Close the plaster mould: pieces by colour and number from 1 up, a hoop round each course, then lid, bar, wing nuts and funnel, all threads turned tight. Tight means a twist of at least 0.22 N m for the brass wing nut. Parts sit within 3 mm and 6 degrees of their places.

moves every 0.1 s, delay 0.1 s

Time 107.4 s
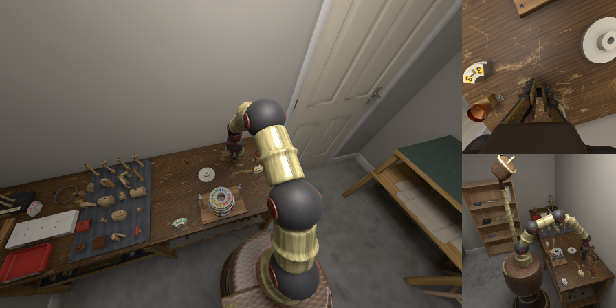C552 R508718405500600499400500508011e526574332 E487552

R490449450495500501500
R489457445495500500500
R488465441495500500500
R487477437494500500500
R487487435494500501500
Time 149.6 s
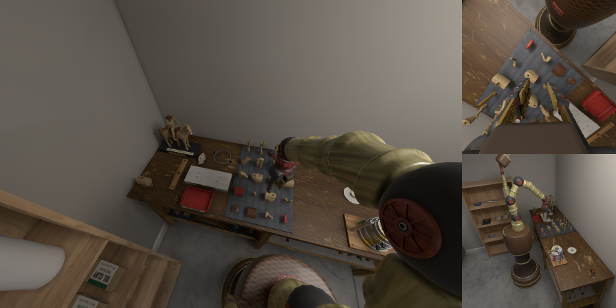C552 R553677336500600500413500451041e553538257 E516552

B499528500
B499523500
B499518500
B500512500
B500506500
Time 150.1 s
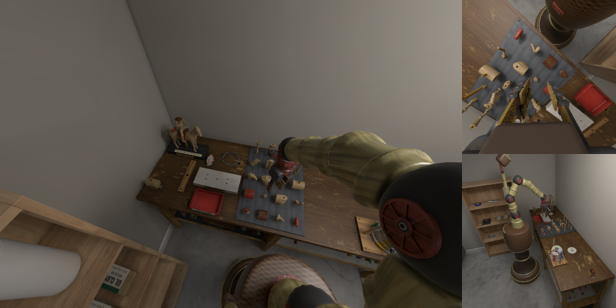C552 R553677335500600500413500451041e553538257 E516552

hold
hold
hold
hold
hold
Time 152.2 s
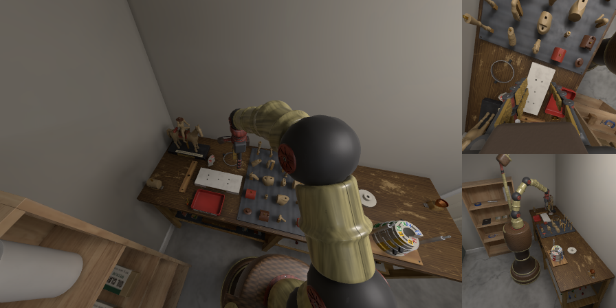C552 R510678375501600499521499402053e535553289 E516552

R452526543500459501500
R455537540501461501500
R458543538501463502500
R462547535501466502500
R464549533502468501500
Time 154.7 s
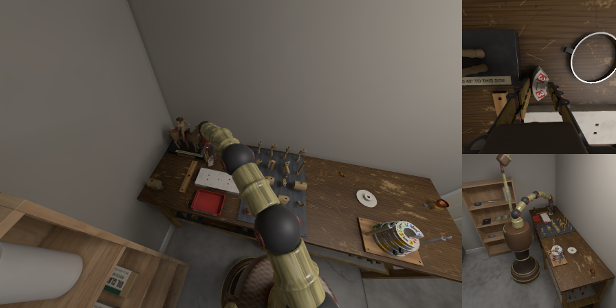C552 R469727411500600500598500479042e509610325 E516552

hold
hold
hold
hold
R501497498
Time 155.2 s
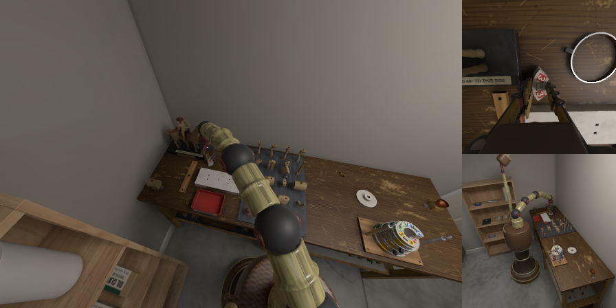C552 R469727412500600500598500479030e509610325 E516552

R501491498
R502482498
R506465496500502500500
R512452492500505500500
R522441487500510500500
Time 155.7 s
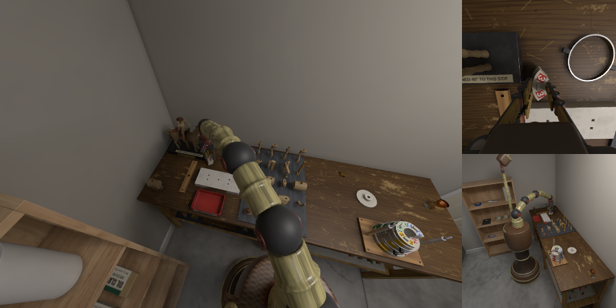C552 R470722411500600500598500478030e510606323 E516552

R532439481499515500500
R541442477499518500500
R544445476499520500500
R546447474499521499500
R546448474499521499500
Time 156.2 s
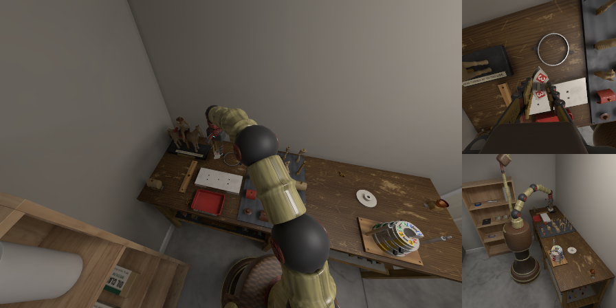C552 R486694403499600501589501454030e521578313 E516552

R550453472499522499500
R554459470499524500500
R558471468499526500500
R560483467499527500500
R561493466498528499500
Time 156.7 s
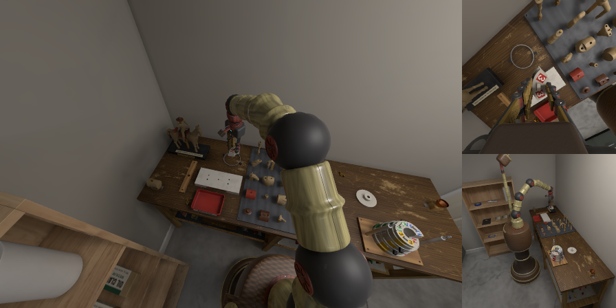C552 R510673390499600501564501423030e535557296 E516552

R560497467499528499500
R560499467499528499500
R561499466499527499500
R561498466499527499500
R561498467500527499500
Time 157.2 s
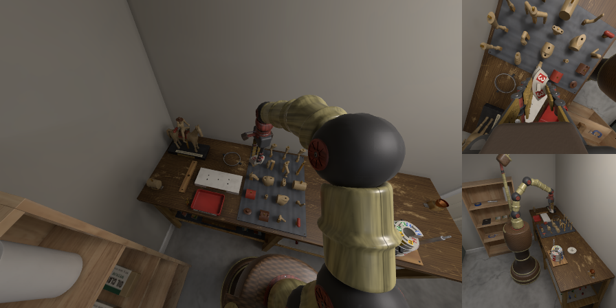C552 R540672374500600500522500402030e548548283 E516552

R560499467500528499500
R561499466499528499500
R561499466499528499500
R561499467499527499500
R560499467499527499500
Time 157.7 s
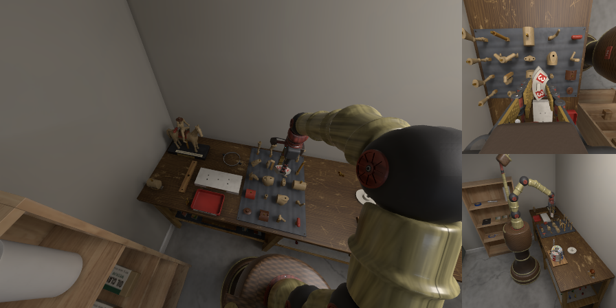C552 R569672358500600500474500403030e558543271 E516552

R561498467500527499500
R561498466500528499500
R561498466499528499500
R561499466499527499500
R561499467499527499500
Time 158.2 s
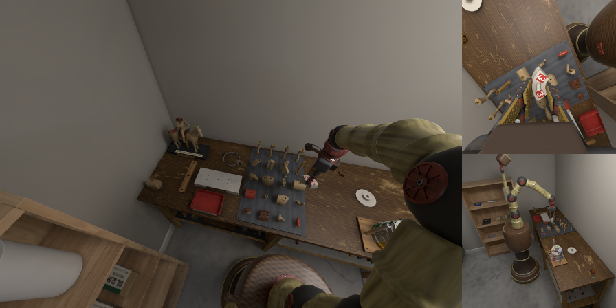C552 R598671342499600500433500426030e566541263 E516552

R561499467499527499500
R561499467499528499500
R561499467499528499500
R561499467499527499500
R560498467500527498500
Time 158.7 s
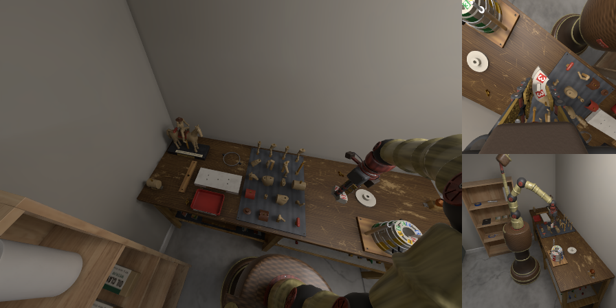C552 R628672326499600500406499465030e575541259 E516552

R560498467500527498500
R560498466499527499500
R560499467499527499500
R560499467499528499500
R560499467499528498500
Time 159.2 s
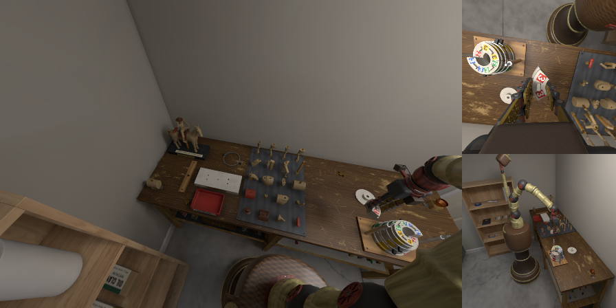C552 R657672310499600500401499511030e588544258 E516552

R559498467499528499500
R559499467499527499500
R559500467500527499500
R559503467500527498500
R553511470500525499500
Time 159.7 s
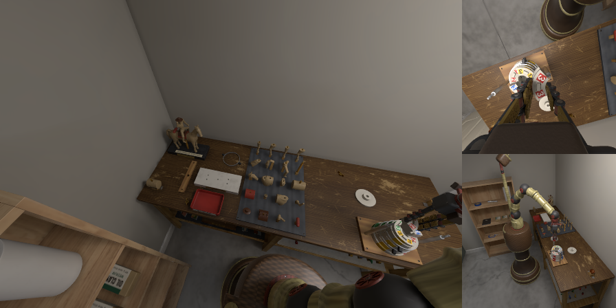C552 R687672294499600500417499555030e604551255 E516552

R545520475499521499500
R531529483499515499500
R518532490499509498500
R507527495
R501515498
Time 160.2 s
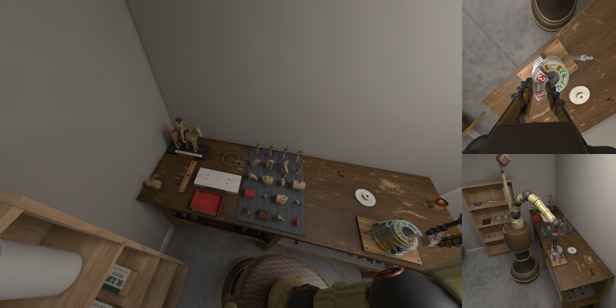C552 R706683283499600499438500579030e619562254 E516552

R499505499
hold
hold
hold
hold
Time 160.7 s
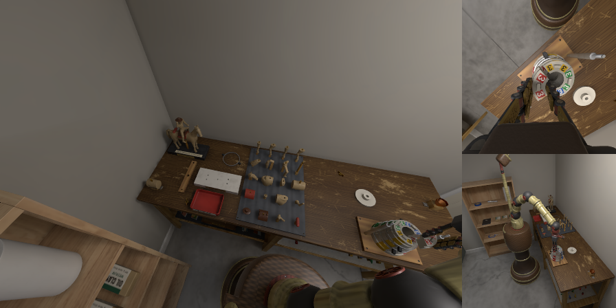C552 R707688283500600499439501579030e621564255 E516552

hold
R497498500
hold
hold
hold
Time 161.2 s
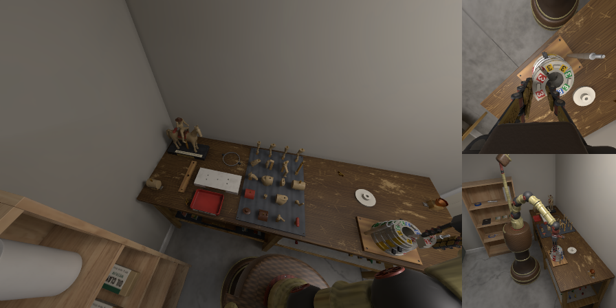C552 R707688283500600499439501579030e621563255 E516552

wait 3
R497503500501501500500
R496508501
R496517501501500501500
R497521502
R497521501501500500500
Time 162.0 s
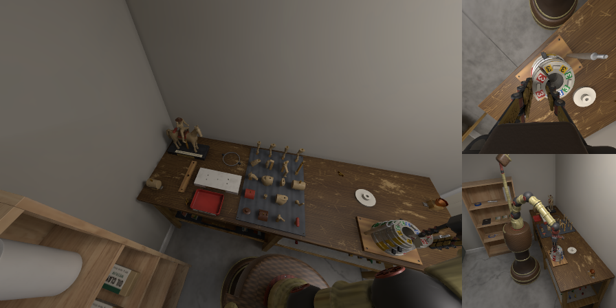C552 R706692283499600500439500579030e623565255 E516552

R498515501
R497510500
R498508499
hold
hold
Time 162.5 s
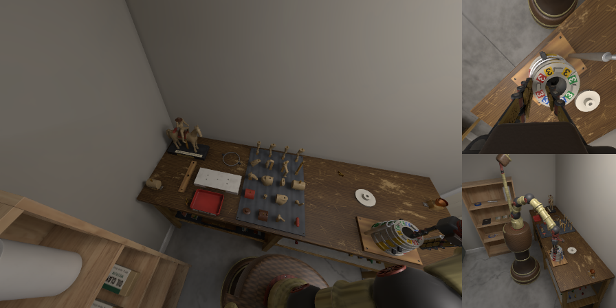C552 R705700284499600501439499580030e625569256 E516552

R499500499500500500510
R498499499500500500511
R498498499
hold
hold
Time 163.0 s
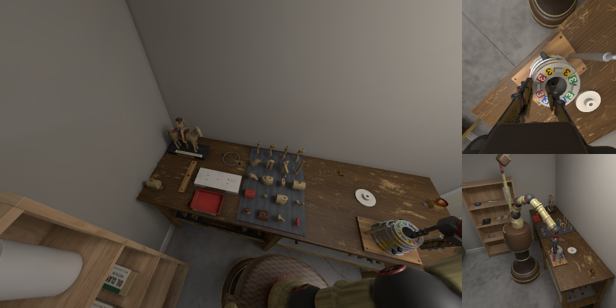C552 R706700284499600500439500579030e625569256 E516552

hold
hold
hold
hold
R499492499
R499483500500500500487
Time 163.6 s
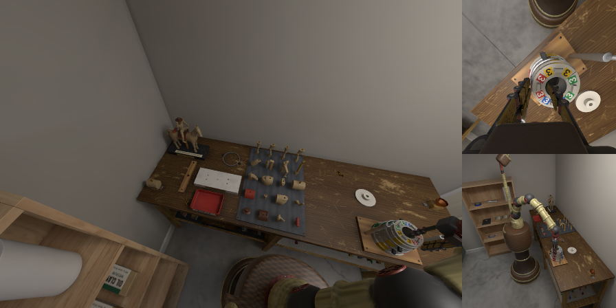C552 R705700284499600500439499580041e625569256 E516552

R497468501
R491457504500498500500
R481453510500495500500
R470459518500492500500
R459474527500488501500
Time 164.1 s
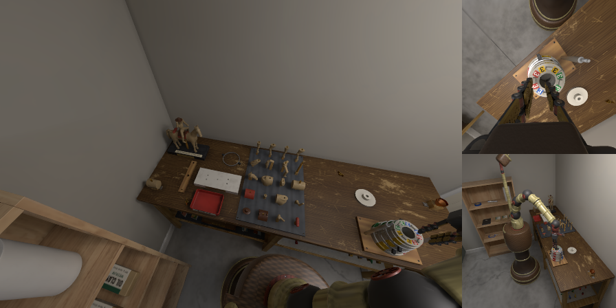C552 R701683287500600500436499577028e617561255 E516552

R451486533500485501500
R445495536500484501500
R444497537500484500500
R444499536500484501500
R444499536501484501500
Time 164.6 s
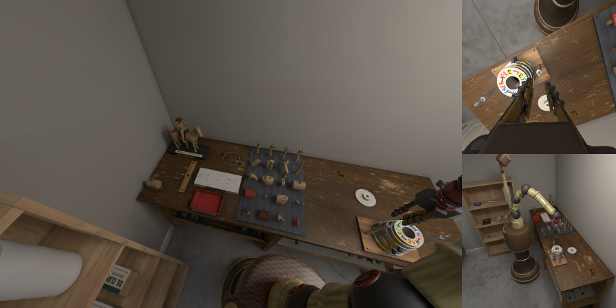C552 R676678304500600500419500558028e602551259 E516552

R445498536501484501500
R444499536501484501500
R444499536501484501500
R444499537501483501500
R444498537501483500500
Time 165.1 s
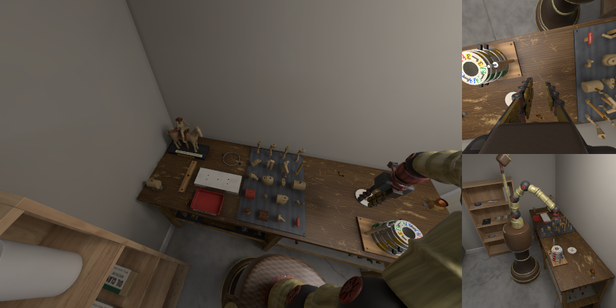C552 R652678320500600500407500536028e589547264 E516552

R444498537500484500500
R444498537500484501500
R444499537501484501500
R444499537501484501500
R444499536501484501500
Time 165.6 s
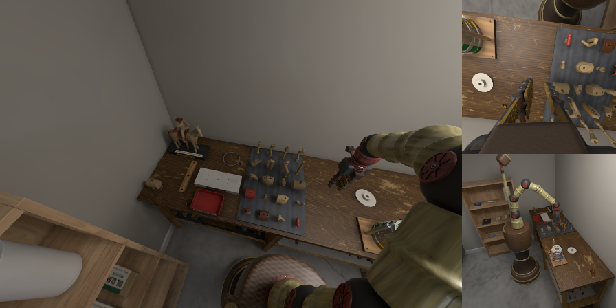C552 R622678340500600500400500505028e578546269 E516552

R445498537501484501500
R445499537501484501500
R445499537501484501500
R445499537501484501500
R445498537501484501500
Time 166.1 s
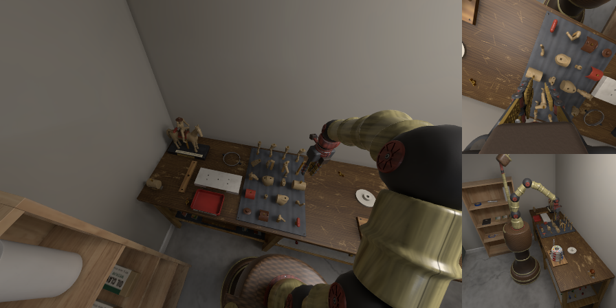C552 R595678359501600500403500478028e569547277 E516552

R445498537500483501500
R445499537500483501500
R445499536501484501500
R446499536501484501500
R446498536501484501500
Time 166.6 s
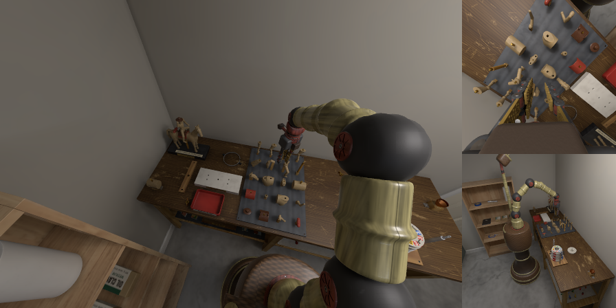C552 R568678377501600499413500451028e559551287 E516552

R446499537501484501500
R446499537501484501500
R446502537501484501500
R446507537500484501500
R448517536500484501500
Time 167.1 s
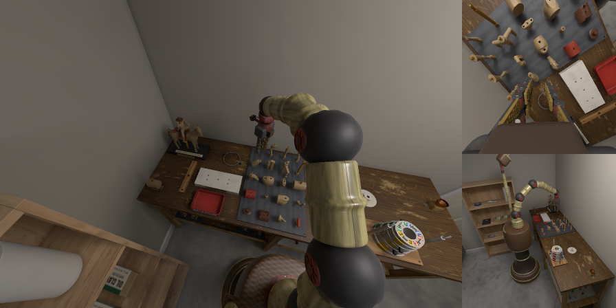C552 R541679396501600499430500429028e548559300 E516552

R452528533501485501500
R461543526501488501500
R471553519501491501500
R484559511501495501500
R494558505
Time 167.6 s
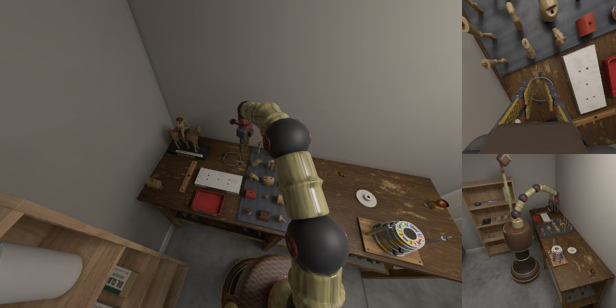C552 R522695408501600498446499416028e538577316 E516552

R500551500
R502541499
R502527499
R502516498
R501506499
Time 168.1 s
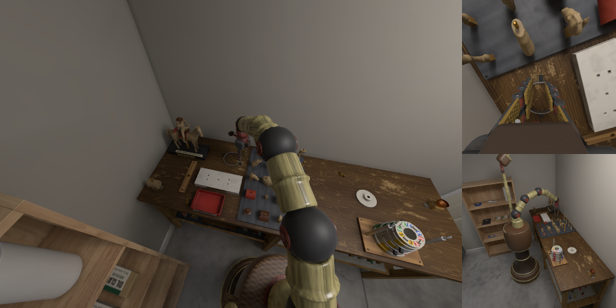C552 R520719410500600499447499415028e536591323 E516552

hold
hold
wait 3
R502498498
hold
R502498498
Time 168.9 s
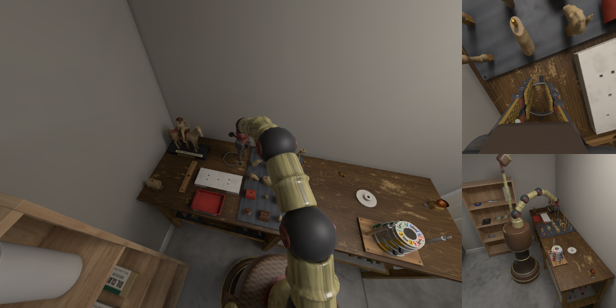C552 R520721410500600500447500415028e536592323 E516552

hold
hold
R499491499500495500500
R497483501500488500500
R492475504501476500500
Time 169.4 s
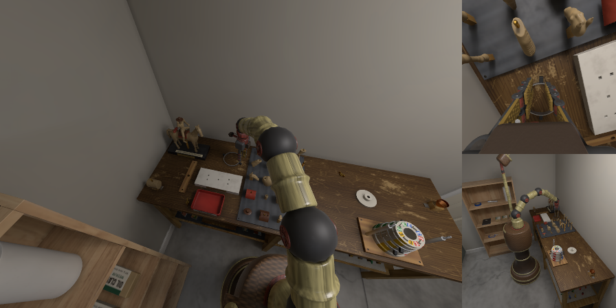C552 R520719410500600499451499413028e536591323 E516552

R488474506500465500500
R484480508500455500500
R483489509500450501500
R482497509500448501500
R482498510500448500500
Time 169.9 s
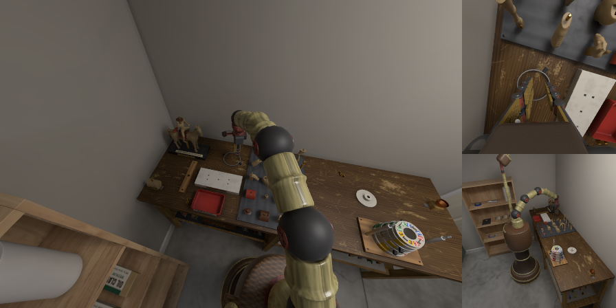C552 R513711414499600499517499402028e533590323 E516552

R482498509500447500500
R482498509500447500500
R483497510501447501500
R483498509501447501500
R482498509501447500500
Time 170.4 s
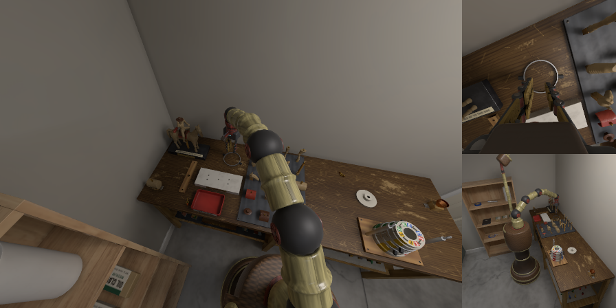C552 R504711419500600499584499446028e528597326 E516552

R482498509501448500500
R482498509500448500500
R483498509500448500500
R483501509500448500500
R483504508501450501500
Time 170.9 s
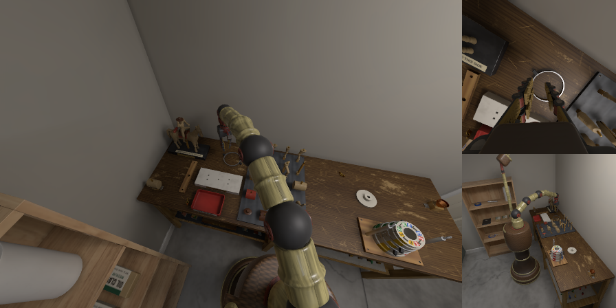C552 R494711425500600499591500542028e524605329 E516552

R486514506501459501500
R490521504501469500500
R495521502500482500500
R498513500
R501505498501498501500
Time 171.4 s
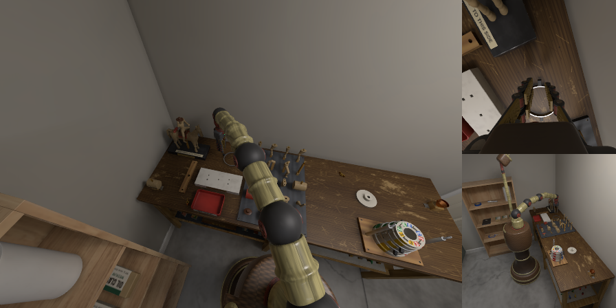C552 R489720428500600499555501584028e520618332 E516552

hold
R501497497501500500500
hold
hold
R501505499
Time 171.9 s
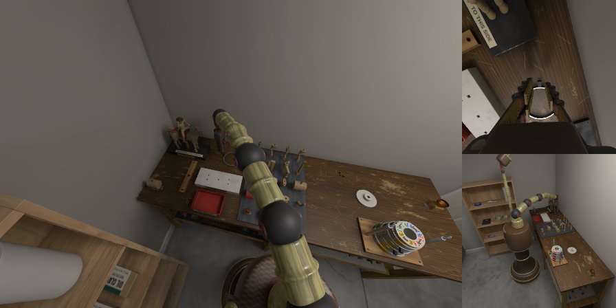C552 R489721428500600500554500584028e520618332 E516552

R501512499
R501521498
R501523498500500500482
R501521498
R501516498
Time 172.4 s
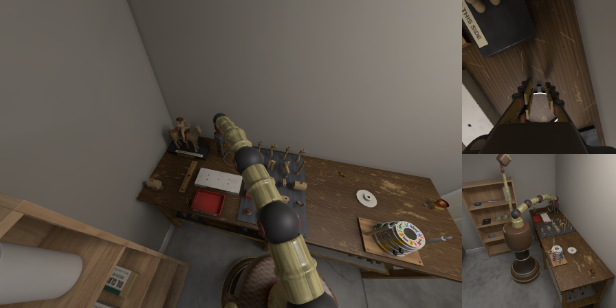C552 R489730428500600499554501584028e519625333 E516552

R501507498
hold
hold
R501497497501500501480
hold
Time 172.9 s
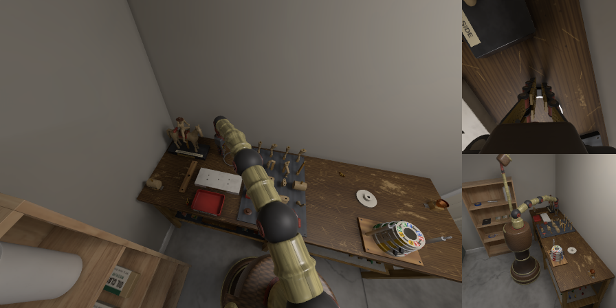C552 R489733429500600499554500584012e519628334 E516552

hold
hold
hold
R501498498500500500500
hold
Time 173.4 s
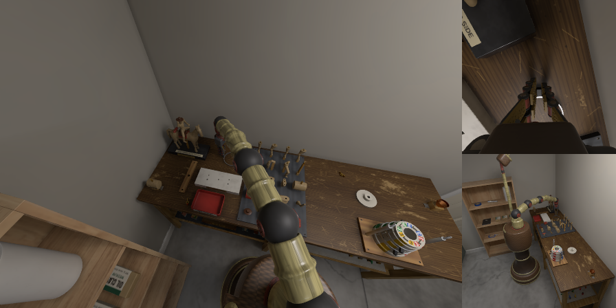C552 R489733428500600500554500584011e519627333 E516552

hold
R501491497
R501482497
R501465498
R502452497
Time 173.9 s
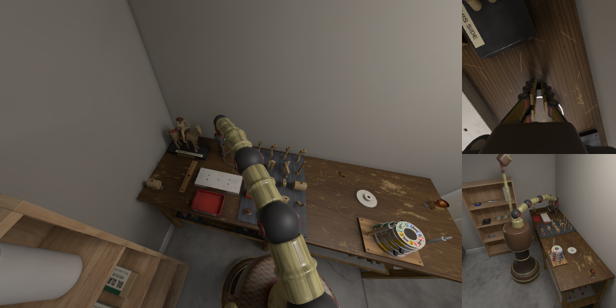C552 R489730428499600500554500584011e520625333 E516552

R501439497
R502433496
R507431493
R515432489500501500500
R526435484500502500500
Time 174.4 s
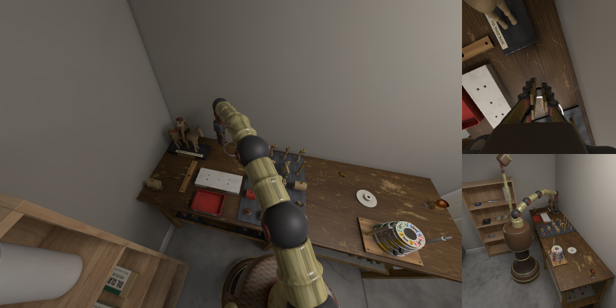C552 R490700427499600500555500584011e521606329 E516552

R535438478500502500500
R543444474500503500500
R547451470500503500500
R552462468500503500500
R555472466501503500500
